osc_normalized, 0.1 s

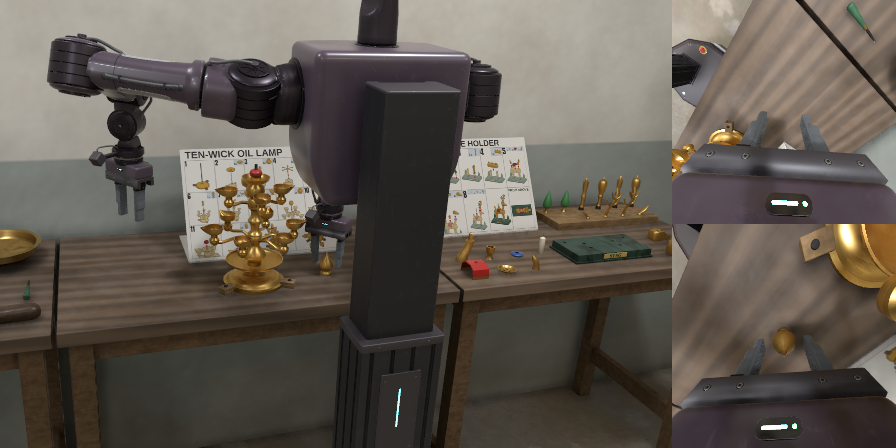R 412 -60 820, 0 0 -100, 71 71 0, 56. L 432 416 973, 0 0 -100, 83 56 0, 48. Base. Camera -1130 516 1536, 87 -34 -35, -34 -94 6

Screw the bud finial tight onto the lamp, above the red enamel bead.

[-0.003, 0.002, -0.027, 0.000, 0.000, 0.000, -0.01, 0.000, 0.000, 0.000, 0.000, 0.000, 0.000, 0.13, 0.000, 0.000, 0.000]
